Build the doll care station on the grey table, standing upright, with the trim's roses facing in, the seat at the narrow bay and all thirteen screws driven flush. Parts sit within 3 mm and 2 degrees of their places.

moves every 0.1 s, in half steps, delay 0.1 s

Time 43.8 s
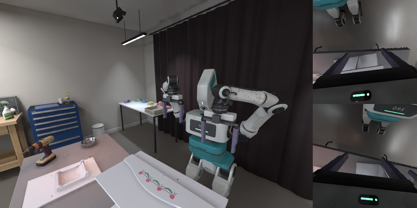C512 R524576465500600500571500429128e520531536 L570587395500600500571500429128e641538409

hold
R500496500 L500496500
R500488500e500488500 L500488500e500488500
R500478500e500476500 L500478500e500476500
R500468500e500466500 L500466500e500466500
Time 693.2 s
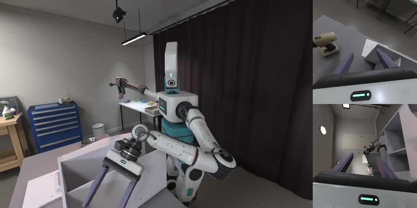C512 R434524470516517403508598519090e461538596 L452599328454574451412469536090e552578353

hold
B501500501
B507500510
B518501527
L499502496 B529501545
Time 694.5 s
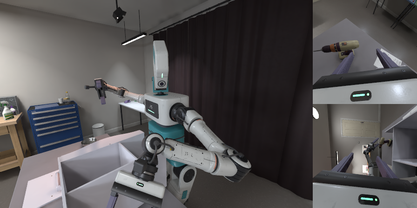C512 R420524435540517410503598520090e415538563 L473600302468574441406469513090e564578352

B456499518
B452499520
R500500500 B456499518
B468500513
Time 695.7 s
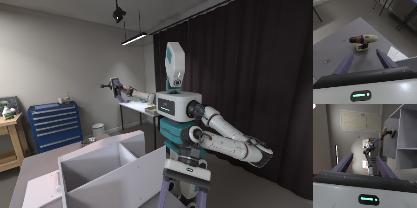C512 R446524441546517413502598520090e432538569 L508599312472574439405469506090e595578367

R500504500 L500504500
R500514500e500514500 L500514500e500514500
R500528500e500528500 L500528500e500528500
R500538500e500538500 L500538500e500538500
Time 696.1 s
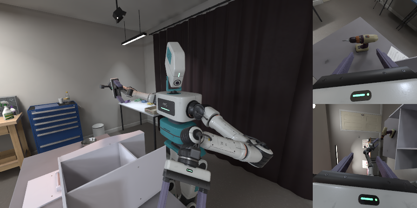C512 R446525441546517413502598520090e432539569 L508601312472574439405469506090e595579368

R500544500e500542502 L500546500e502542502
R500546500e500542502 L500546500e502542502
R500542500e500540500 L500540500e500540500
R498542500e500542500 L500542500e500542500
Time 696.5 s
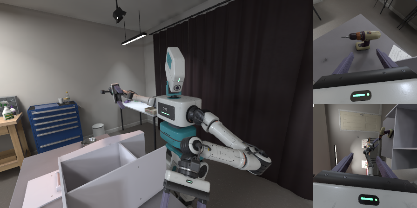C512 R446535441546517413502598520090e432548569 L508611312472574439405469506090e595588368

R498542500e500542500 L500542500e500542500
R500542500e500542500 L500542500e500540500
R500540500e500540500 L500540500e500540500
R500538500e500538500 L500538500e500540500
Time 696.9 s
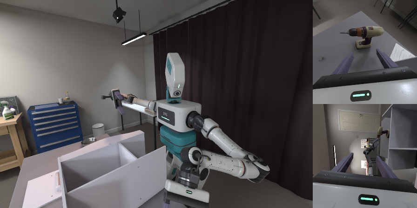C512 R446546441546517413502598520090e432560569 L508621312472574439405469506090e595599368

R500538500e500538500 L500538500e500540500
R500540500e500540500 L500540500e500538500
R500536500e500538500 L500536500e500538500
R500534500e500536500 L500534500e500536500
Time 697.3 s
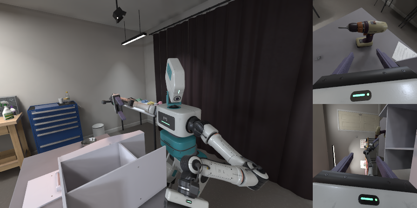C512 R446553441546517413502598520090e432566569 L508629312472574439405469506090e595606368

R500534500e500536500 L500534500e500534500
R500536500e500536500 L500536500e500534500
R500536500e500536500 L500536500e500536500
R500536500e500536500 L500536500e500536500
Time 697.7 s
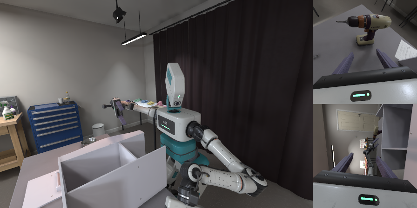C512 R446561441546517413502598520090e432574569 L508636312472574439405469506090e595614368

R500530500e500532500 L500532500e500534498
R500520500e500528498 L500520500e499528496
L500508500
hold
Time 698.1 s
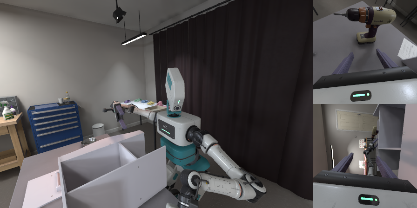C512 R446568441546517413502598520090e432582569 L508643312472574439405469506090e595621367

R502500500
hold
hold
E498500
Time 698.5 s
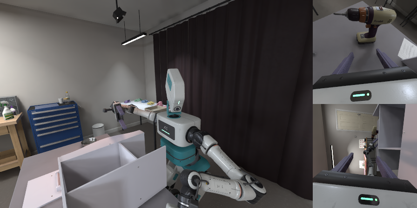C512 R446567441546517413502598520090e432582569 L508643312472574439405469506090e595621367

E484502
E456506
E422510
E392515
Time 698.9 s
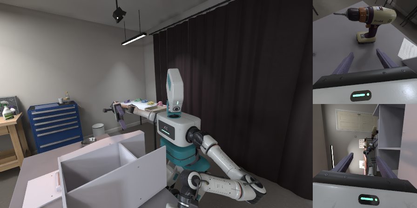C512 R446567441546517413502598520090e432582569 L508643312472574439405469506090e595621367

E371518
E362519
E368518
E387515
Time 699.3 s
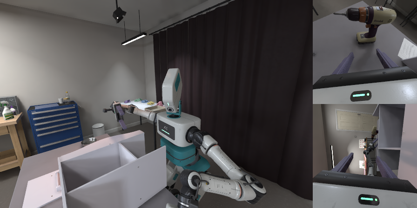C512 R446567441546517413502598520090e432582569 L508643312472574439405469506090e595621367

E417511
hold
hold
hold
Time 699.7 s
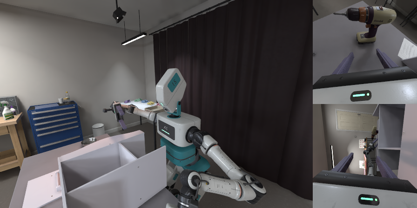C512 R446567441546517413502598520090e432582569 L508643312472574439405469506090e595621367

hold
hold
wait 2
R465496520494506510538 L492496509509504505538
R427490540488510524500 L483492520521508510500
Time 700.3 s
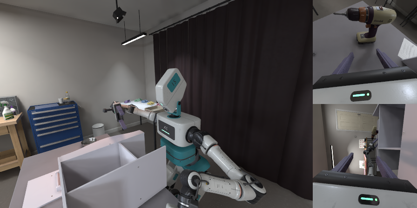C512 R446567441545517412501598519090e432582569 L507643312471575440405468506090e595621367

R400486559486514532500 L475486529531512513500
R386488566486518538500 L469486534538516517500
R380494574489518541500 L466484540540516521500
R382502578493518539500 L464482543540516521500
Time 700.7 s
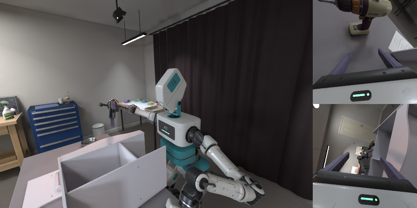C512 R420565457528517406473596510128e436586578 L501640320455583467411454505126e591622366

R383512579497518537500e518506528 L461484546540516518500
R384522578500518534500e515502523 L461484549541518519500
R387534575504516529500 L460484550541518519500e460520495
R391552567509512523500 L460486550541516519500
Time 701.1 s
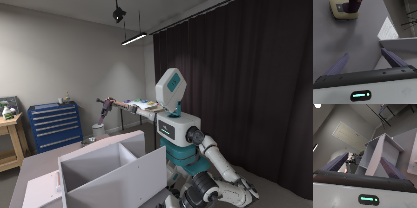C512 R394569474510522403451586514128e439588583 L492636330441580500420441500128e584624365

R402578545508504512500 L458490553541516519500
R419598518507496501500 L458490556541516519500
R449614486505490488500 L457492558540516518500
R479620456502484479500 L457494560540516518500
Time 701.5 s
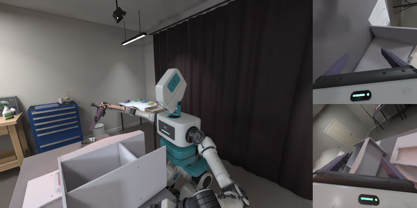C512 R377586480510527404448583518128e436590578 L484634341432568527427432491128e577628365

R507618436499480473500e466532429 L457496560540516521500
R528608427499478470500e470536427 L457500560540516521500
R547598422497476469500 L457502560541518519500
R560590417497476469500 L458504562541518519500
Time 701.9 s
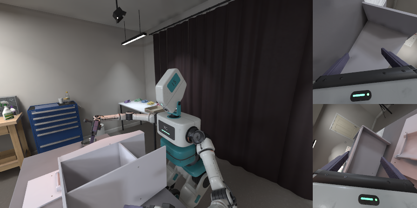C512 R380611466531522407464593510128e428598563 L475633354429545554436427477128e568636367

R571580416497474469500 L460506560540516518500
R580570418497474469500 L462508557537514518500
R580560424496476471500 L467508548533512517500
R577548434496478473500 L474508541528512513500
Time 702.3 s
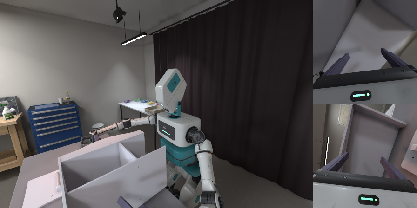C512 R399630446554507416489599502128e425613541 L465635368433513573444427461128e555647375

R562536448498482480500 L480506530521510510500
R545526462499486486500 L483504523516506506500
R524514481 L492502512509504505500
L499502504
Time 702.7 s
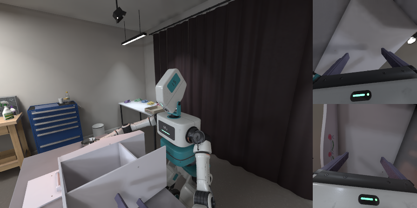C512 R409636437563500423500600500128e427619531 L461636373437500577445429455128e550650379

R500500500 L502498501500500500500
L500500500
hold
hold
hold
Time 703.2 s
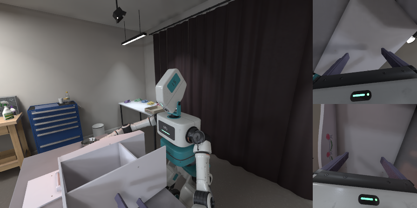C512 R409636437563500422500600500128e427618531 L462636373437500577445429455128e550650379

hold
hold
R497500500
hold
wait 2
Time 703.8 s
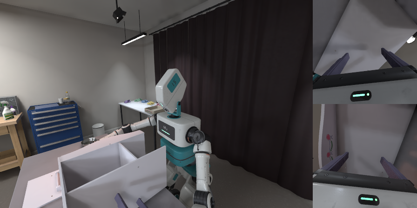C512 R409636437563500422500600500128e427618531 L462636373437500577445429455128e550650379

R514500483 L486500517
R527500468 L472500534
R531500463 L469500539
R527500468 L474500533
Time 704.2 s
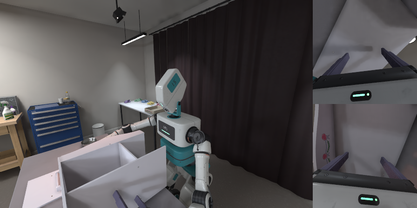C512 R413636432563500423500600500128e427619531 L457635379437500577445429455128e549652381

R518500481 L483500520
hold
hold
L500500500
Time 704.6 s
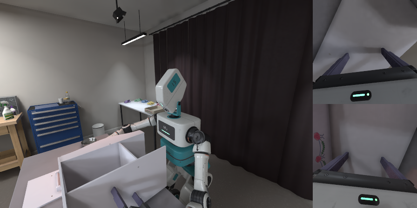C512 R416636430563500423500600500128e427619532 L455635382437500577445429455128e548653382

R500500500
R504500495 L496502505
R508500491 L492502509
R509500489 L491500511
R512500486 L490498512
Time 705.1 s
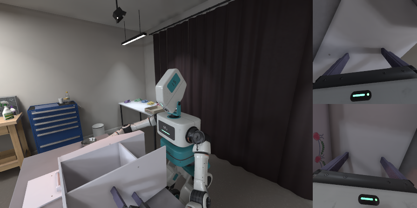C512 R416636429563500422500600500128e427620532 L454636382437500577445429455128e548653383

R516500482 L487498515500500500500
R519500477 L483498520
R523500473 L481498526
R527500468 L477498530
R530500465 L476498532
R530496465 L474496533
R531482463 L473480535
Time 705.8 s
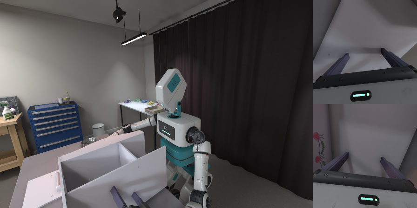C512 R416636429563500422500600500128e427620532 L454636382437501577445429455127e547653383

R531462463 L473462535
R534444463 L475442536
R538432464 L480430539
R539434463497496503500 L483432538
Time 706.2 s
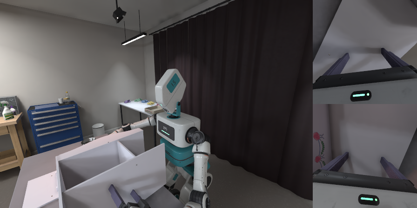C512 R415629429562500422502600501128e426617534 L453629382436502577444431455127e546651381

R538444461 L480442539
R538458464 L480458539
hold
hold
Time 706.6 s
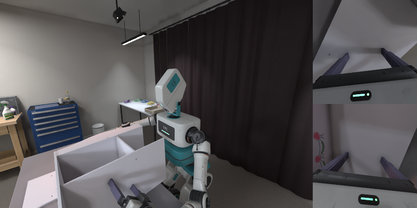C512 R415624429563499422502600501128e426615534 L453624382436502577443431454127e546650380

hold
R547466463503498500500 L487468537503504503500
R555446463511498491500 L496450536511504493500
R564434462514498483500 L506434536516502487500
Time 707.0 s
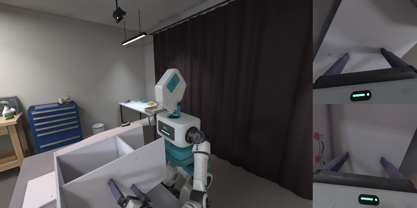C512 R416621428562500422507600506128e425613536 L454622382436502577440436451127e546649379

R568430463517498480500 L506430536519504484500
R566430462518496479500 L504432535520504483500
R566428462517496480500 L503432534520504483500
R566432462517496480500 L501436533520504483500
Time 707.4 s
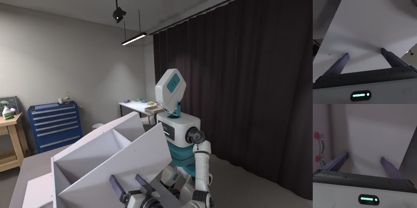C512 R421611427561501421526594521128e425608541 L459611381436501577430458442127e549646376

R565436463515494479500 L501440533517504483500
R564440462515494479500 L498444533517504483500
R562444464515496479500 L498450533519502484500
R562448464515494479500 L500456531520504483500
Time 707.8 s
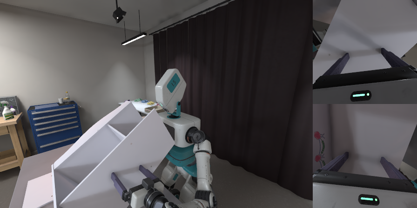C512 R424603426561502421544583535128e424602543 L463603379436501577424482437127e551642373

R564452462514494478500 L498460530520504483500
R564458465514496478500 L498466530520504483500
R561462465514496478500 L498472530520504483500
R561466465512496476500 L498474530520504483500
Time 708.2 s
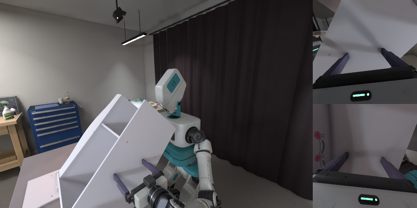C512 R428599424561503421558566547128e424599543 L466599378436501577423507436127e554640370

R559472461512496476500 L498480530520502483500
R558478463512496476500 L497486529520502483500
R556480461514496475500 L495490527520504483500
R558486463514498475500 L495496527521504481500
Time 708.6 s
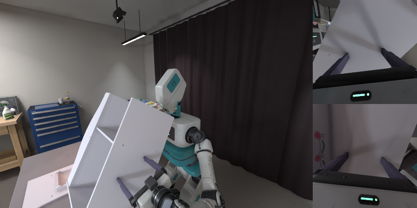C512 R430600422562503422568548555128e424597542 L469599376436502577426528438127e556639369

R558492463514498475500 L497502529521502481500
R555496463514498475500 L497508529521502484500
R554498462514498475500 L495512527523502483500
R554504462514500475500 L495514527521502481500
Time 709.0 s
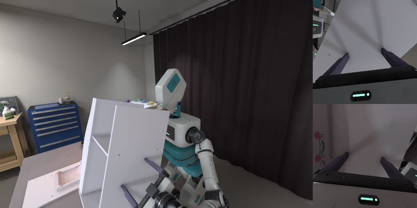C512 R433604421563503422575525561128e424597541 L472603374436501577434551445127e560639369

R554510462514500475500 L495518527520502483500
R552514463510502479500 L492522528517502486500
R545516465506502487500 L488528529512502492500
R541516467501502493500 L483524533506502500500
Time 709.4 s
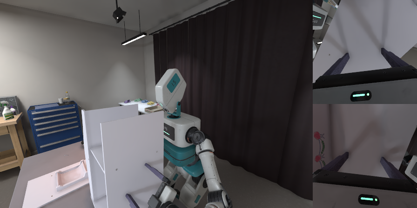C512 R436612419563503422577503563128e424599540 L474611372437501578444569453127e565640370

R539510470 L482520534
R539504470 L482514534
R539498470 L482508534
R539498470 L482506534
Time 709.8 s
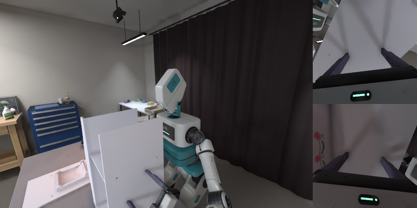C512 R436618419563502422578501563128e424603539 L474618372437500578445570455127e565643371

R537506471 L480510536
R536508470497500503500 L482514537
R537508471
hold
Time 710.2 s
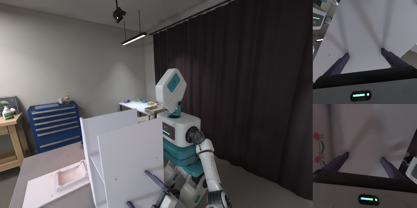C512 R436618419563500422578500563128e424605538 L474618372436499577445571456127e565643372

hold
R522508490 L499514517
R507508511 L515514497
R487508534 L530508473
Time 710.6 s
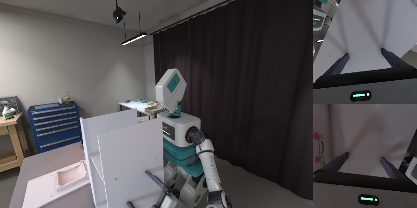C512 R437619419563500422578501563128e424605539 L475620372437500578444570455128e566644372

R463498547 L540496453
R461496546 L536498454
R470498535 L528500464
R483500520 L518498479
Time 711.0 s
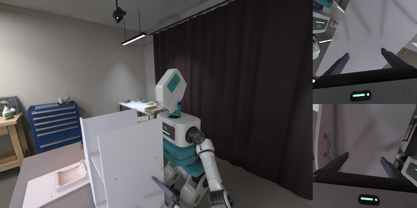C512 R430619429563501422578502563128e425605545 L483620363437499578443569455128e567640370

hold
L500500500
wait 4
L498498499
hold
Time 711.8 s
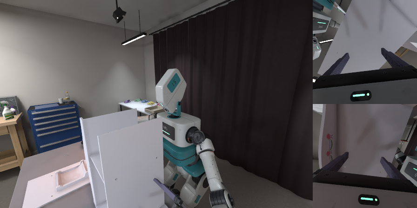C512 R429619429563501422578502563128e425605545 L484620362437499578443569455128e567640369

hold
hold
R497460500494502498500 L498490493487496494500
R492418501485506496500 L499480483471492488500
R490386505478506495500e500474516 L502470473456486484500
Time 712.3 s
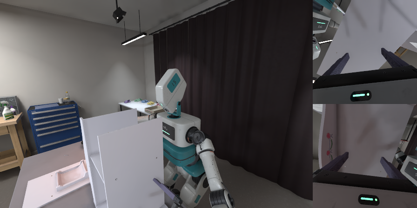C512 R429616429562499422578503562128e425604546 L483620361437503577445568452128e567638369

R489372507477506493500 L504466464450482481500
R494362513475506492500 L510460454447478482500
R497362519477504491500 L517456446449474483500e535428477
R502364525477504491500 L524450441450472484500
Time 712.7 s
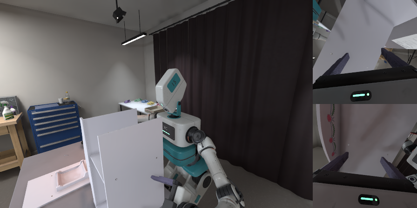C512 R427589431558483420581509558128e425599550 L484612354430537561461552424128e572625362

R505366531475502492500 L530446436451470487500
R507370538475502492500 L536442433452466491500
R512370544475500492500 L543436431454464492500
R518372550477498493500 L547436438458468494500
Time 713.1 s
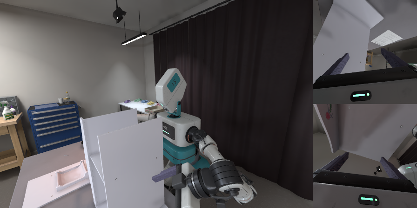C512 R428556439555464425583515553128e426594556 L492599338425563520489517402128e582608360

R521376552477498493500e506478518 L547440448464472496500
R527380557478496492500 L538454459473476498500
R531384563480496493500 L529464469480482499500
R531396563481494494500 L516480485490490499500
